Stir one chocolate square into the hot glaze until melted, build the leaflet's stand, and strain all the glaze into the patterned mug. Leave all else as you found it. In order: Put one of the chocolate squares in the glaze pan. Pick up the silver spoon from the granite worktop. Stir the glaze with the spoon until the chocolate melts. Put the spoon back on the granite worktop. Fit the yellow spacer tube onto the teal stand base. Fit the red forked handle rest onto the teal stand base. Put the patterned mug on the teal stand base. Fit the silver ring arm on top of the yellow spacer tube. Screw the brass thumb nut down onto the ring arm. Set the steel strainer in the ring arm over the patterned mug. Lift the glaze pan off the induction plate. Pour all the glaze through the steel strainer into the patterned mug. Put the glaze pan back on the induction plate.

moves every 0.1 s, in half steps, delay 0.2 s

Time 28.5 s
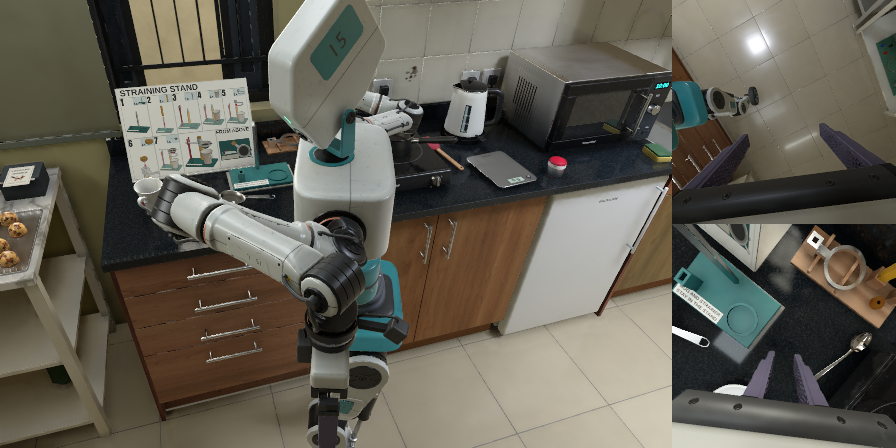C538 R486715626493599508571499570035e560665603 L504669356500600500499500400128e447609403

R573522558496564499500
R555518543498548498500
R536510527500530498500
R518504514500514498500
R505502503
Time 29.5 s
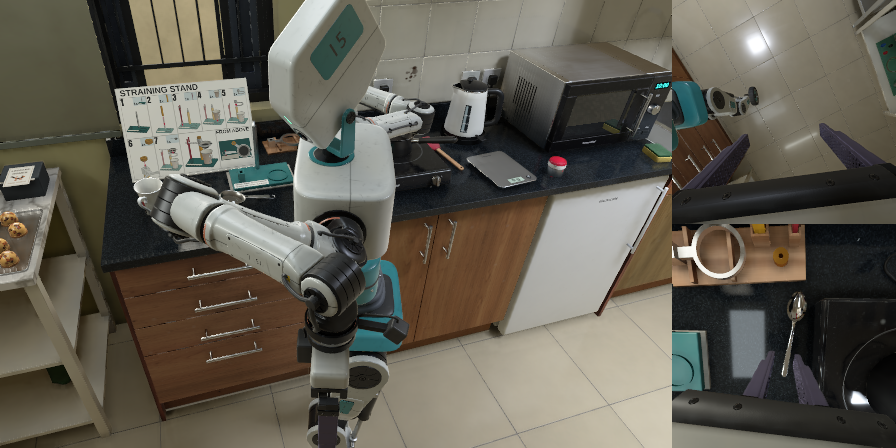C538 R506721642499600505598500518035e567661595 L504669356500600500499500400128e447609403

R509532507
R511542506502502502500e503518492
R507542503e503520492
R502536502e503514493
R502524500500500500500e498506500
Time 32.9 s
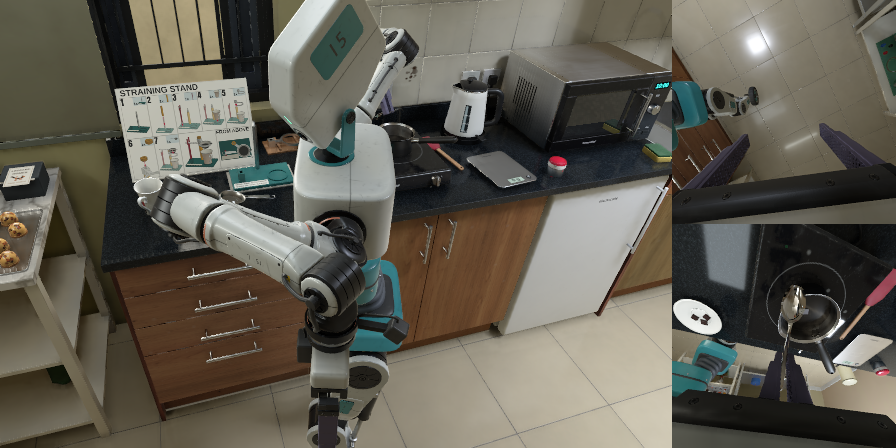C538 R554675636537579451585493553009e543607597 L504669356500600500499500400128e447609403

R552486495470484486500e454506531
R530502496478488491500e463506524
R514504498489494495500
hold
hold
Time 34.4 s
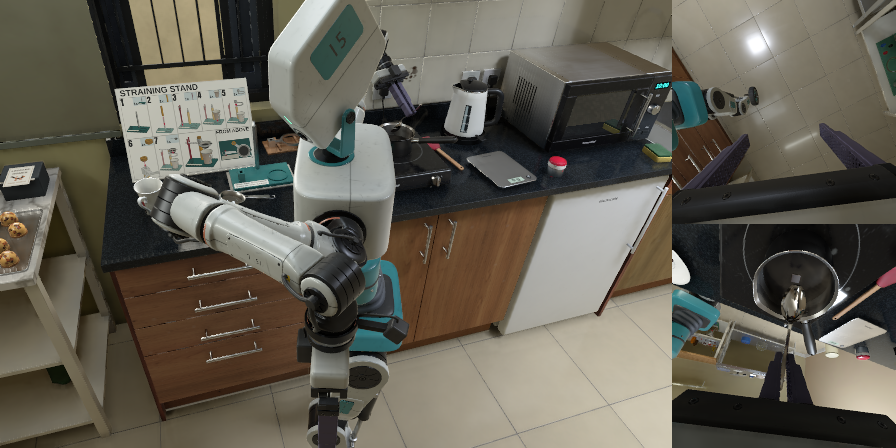C538 R569679635551561439577501564009e528610607 L504669356500600500499500400128e447609403

R498540500
R498536500
R500528500
R500518500
R500508500
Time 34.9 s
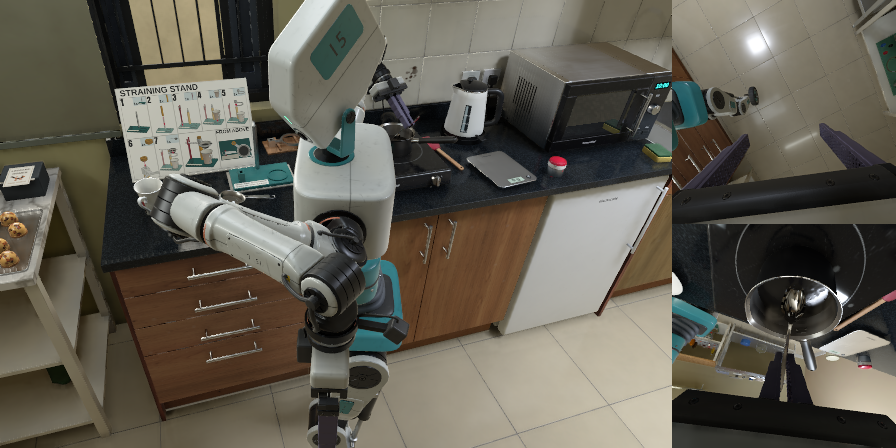C538 R569691636550561439576502564009e528615610 L504669356500600500499500400128e447609403

hold
hold
hold
hold
hold
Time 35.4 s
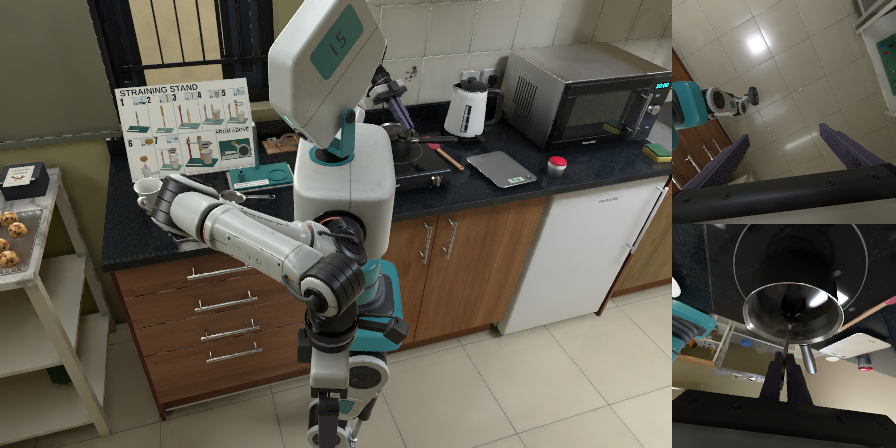C538 R569692636550561439576502564009e528616611 L504669356500600500499500400128e447609403

R492500501
R484500500
R482500488
R488498475
R503498467
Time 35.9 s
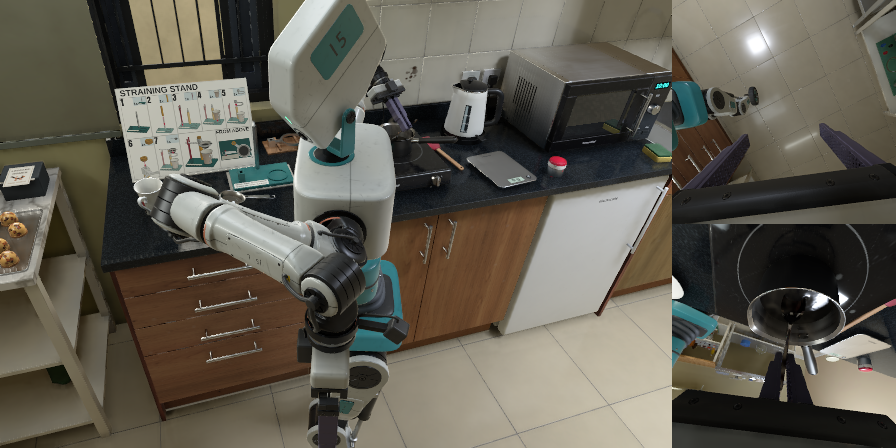C538 R566692635550561439576502565009e527615611 L504669356500600500499500400128e447609403

R522500469
R536500487
R542500508
R534502527
R522500539
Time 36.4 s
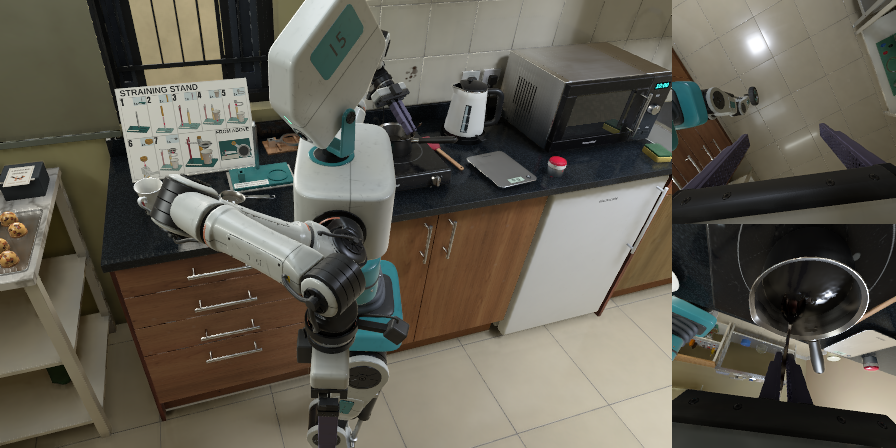C538 R571692630550561439577502564009e529611607 L504669356500600500499500400128e447609403

R506500544
R490500544
R475500536
R463500524
R456500506
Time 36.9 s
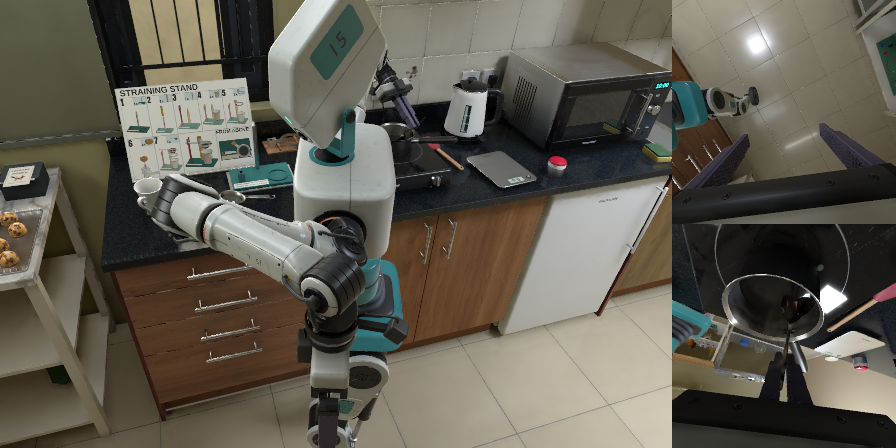C538 R573692640550561439577502564009e529620613 L504669356500600500499500400128e447609403

R456500490
R464498473
R476500461
R493500454
R510500456
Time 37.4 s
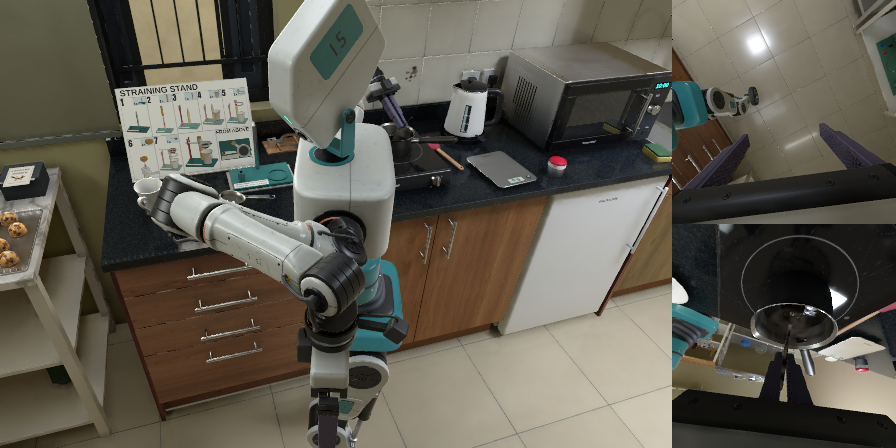C538 R563692638551561439576501565009e525618613 L504669356500600500499500400128e447609403

R525498464e523478478
R537498476
R544500494
R544500510
R536500527
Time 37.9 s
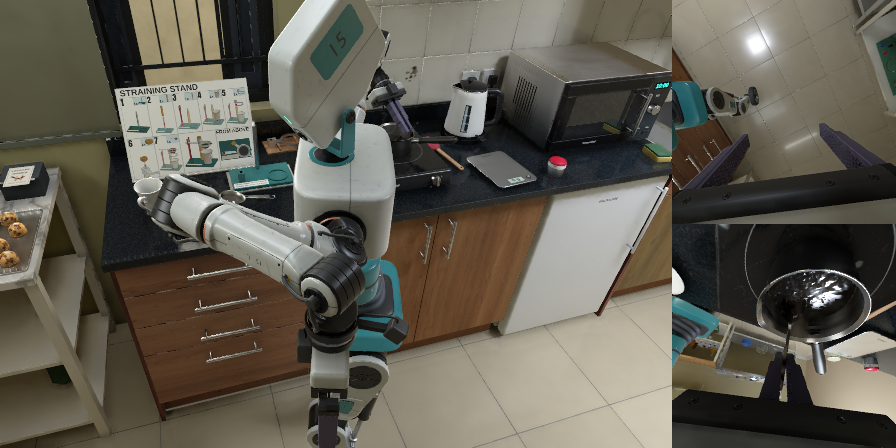C538 R568692629550561439576502564009e529611607 L504669356500600500499500400128e447609403

R526500539
R506500544
R490500544
R475500536
R463500524
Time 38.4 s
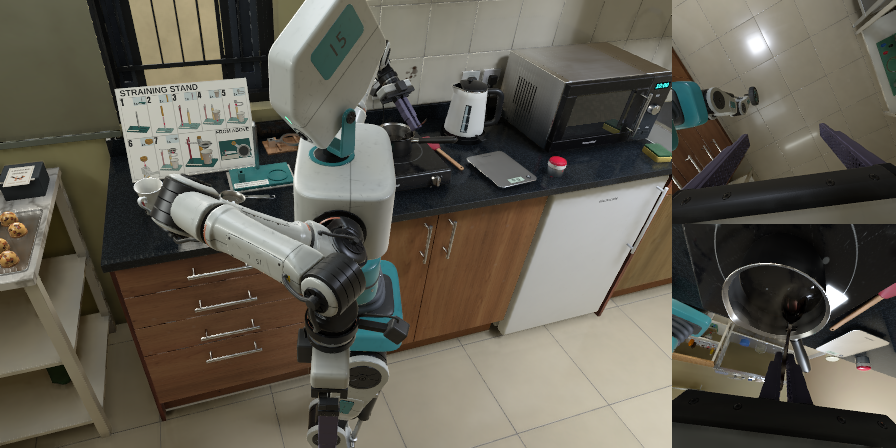C538 R575692638550561439577502564009e530618611 L504669356500600500499500400128e447609403

R456500506
R454500490
R464500473
R476500461
R494500456
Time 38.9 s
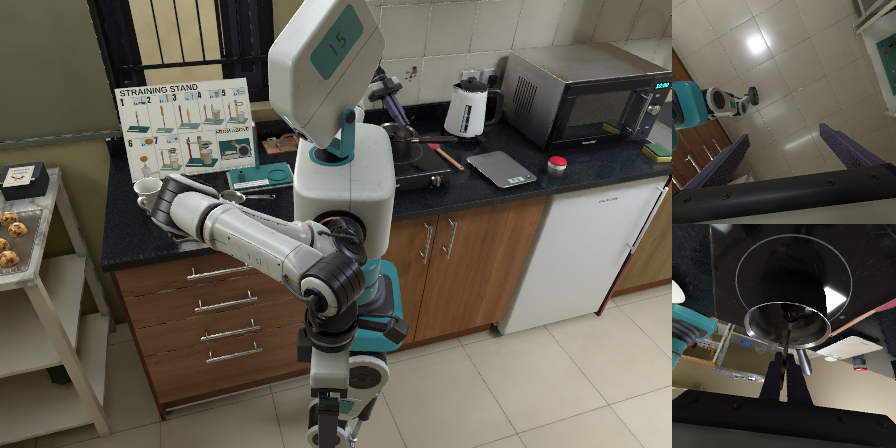C538 R564692640551561439576501565009e526620614 L504669356500600500499500400128e447609403

R510500456
R525500464
R537498476
R544498494
R544500510
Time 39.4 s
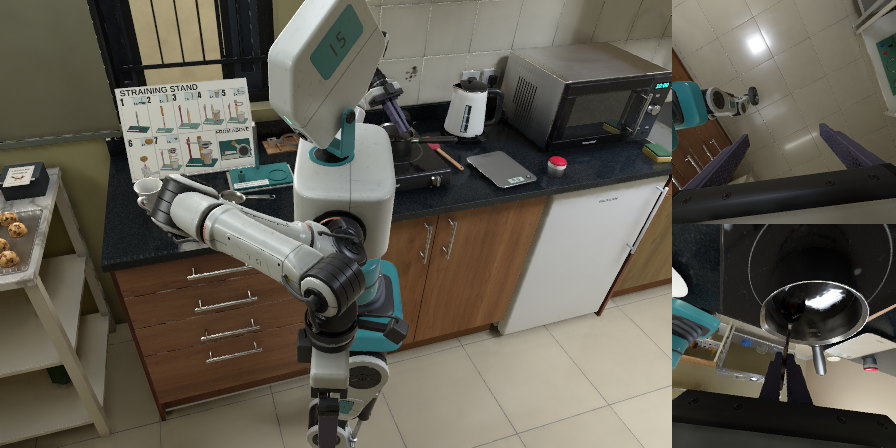C538 R566692630550561439576502564009e528611607 L504669356500600500499500400128e447609403

R536500527
R524500539
R506500544
R490500544
R475500536
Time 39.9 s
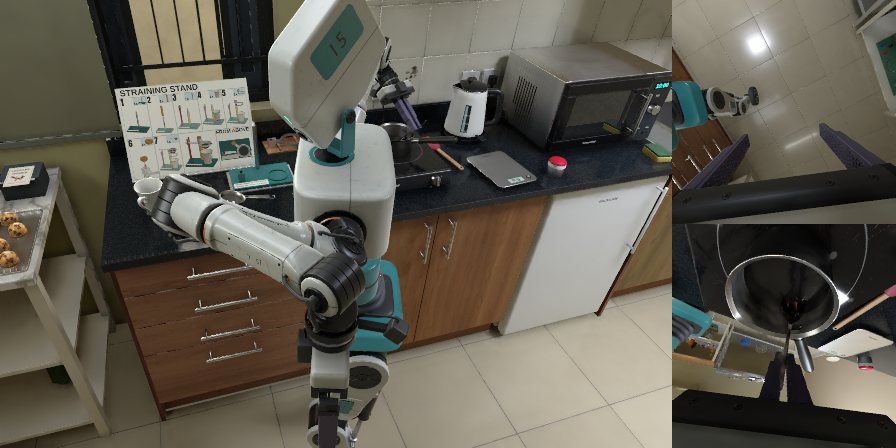C538 R575692635550561439577502564009e531616610 L504669356500600500499500400128e447609403

R463500524
R456500506
R457500494
R475498492
R491500495
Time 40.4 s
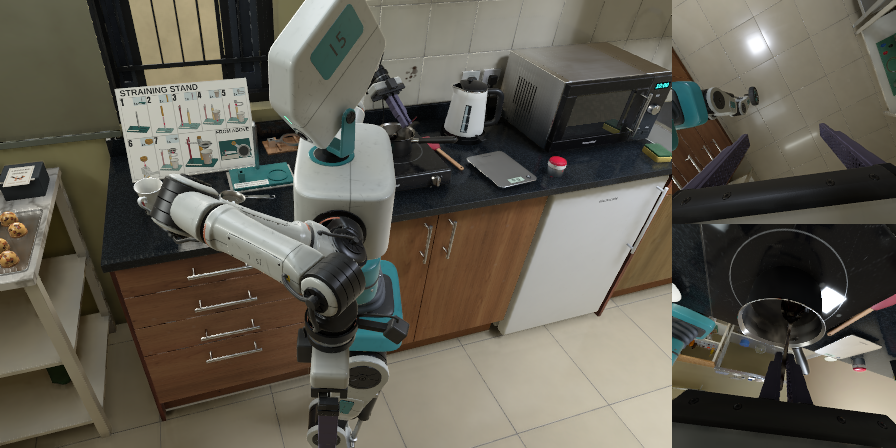C538 R566692642550561439576501565009e526622614 L504669356500600500499500400128e447609403

hold
hold
hold
R491500481
R485500464e511466478
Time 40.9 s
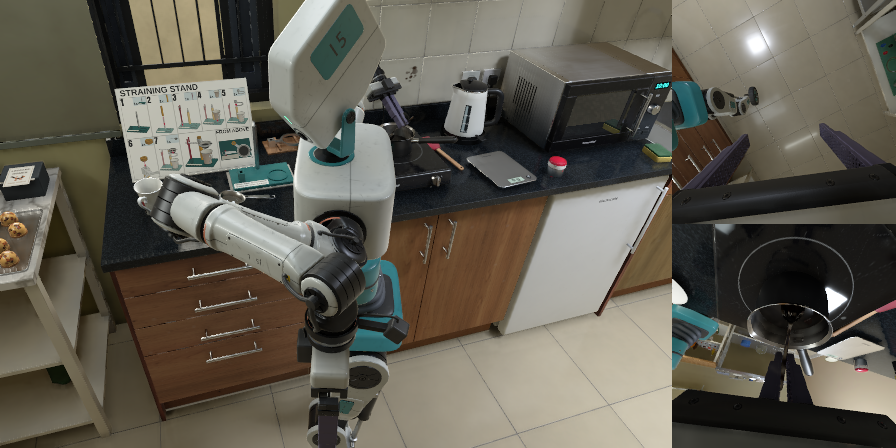C538 R564692641550561439576502564009e526620614 L504669356500600500499500400128e447609403

R493498454e516462473
R508498456
R525500464
R539500476
R546500493
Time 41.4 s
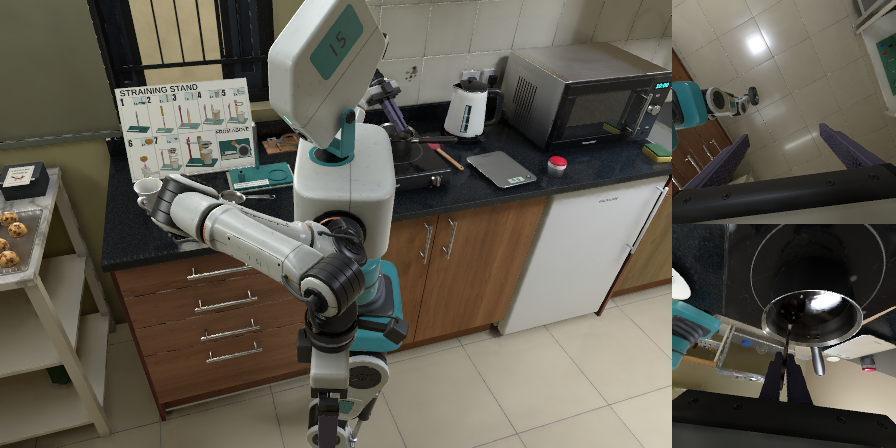C538 R565692630550561439576501565009e529611607 L504669356500600500499500400128e447609403

R544500512
R534500527
R524500537
R506500544
R490500544
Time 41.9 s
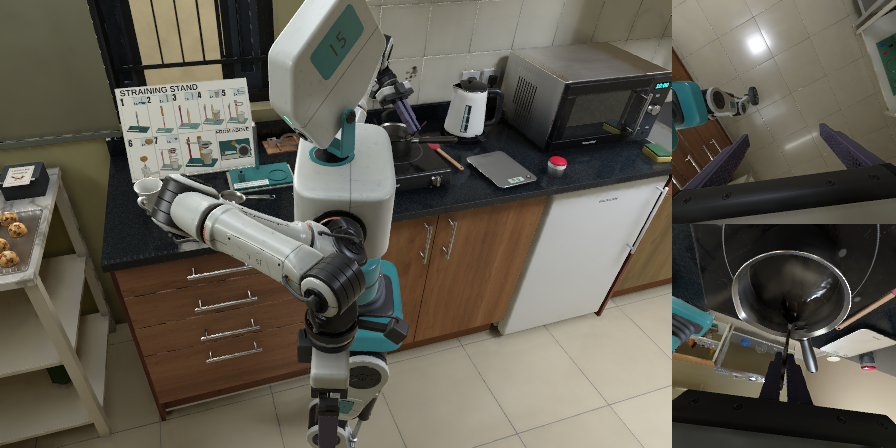C538 R575692633550561439577502564009e532614608 L504669356500600500499500400128e447609403

R475500536
R463500526
R456498506
R456500490
R464500473
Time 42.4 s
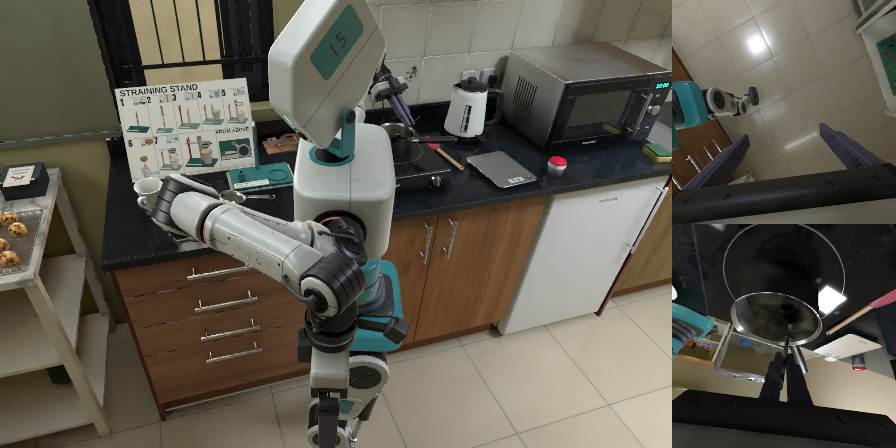C538 R569692642550561439576502565009e528622614 L504669356500600500499500400128e447609403

R474500461
R494498456
R510500456
R527500464
R539500474
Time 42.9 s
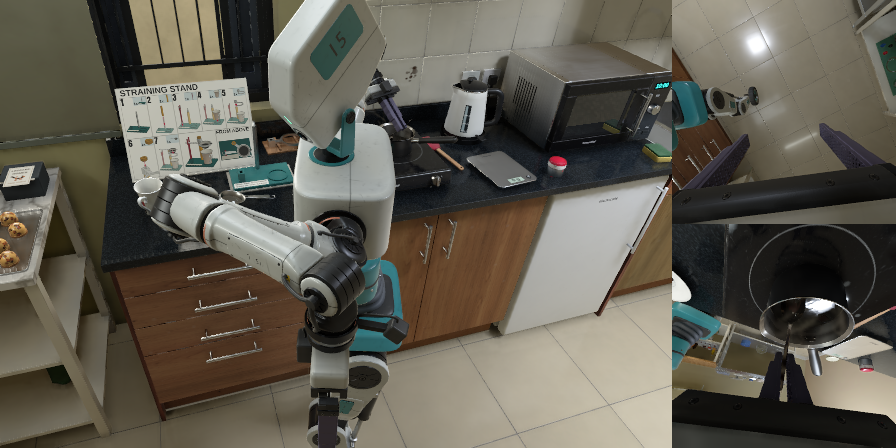C538 R563692632550561439576501565009e528612608 L504669356500600500499500400128e447609403

R544500494
R544500512
R536498527
R524500537
R506500544
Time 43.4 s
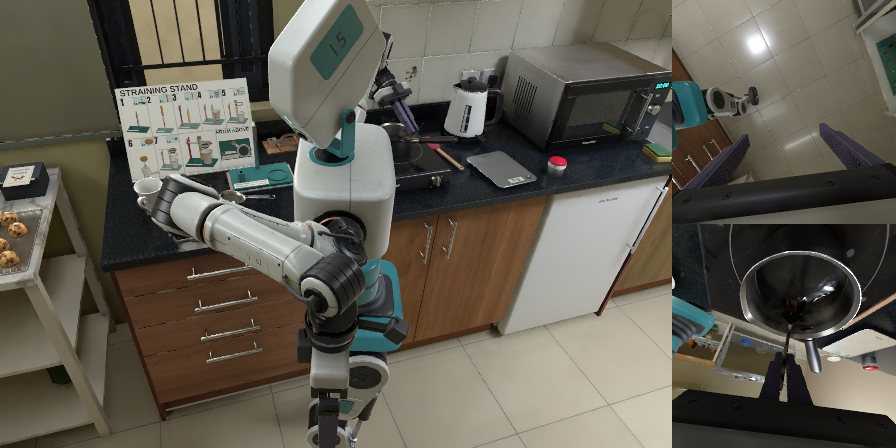C538 R573692631550561439577502564009e531612607 L504669356500600500499500400128e447609403

R490500544
R473500538
R461500526
R456500506
R456500488e497484492
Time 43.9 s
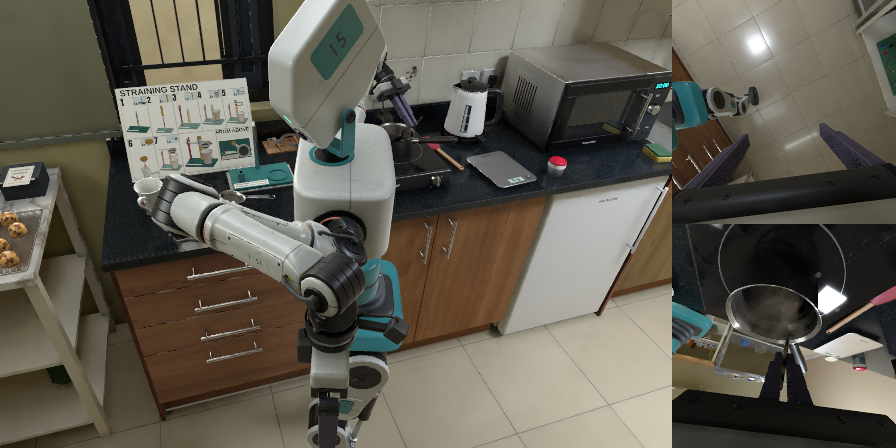C538 R570692642550561439576502564009e528622614 L504669356500600500499500400128e447609403

R464498473
R476498461
R493500454
R510500456
R525500464
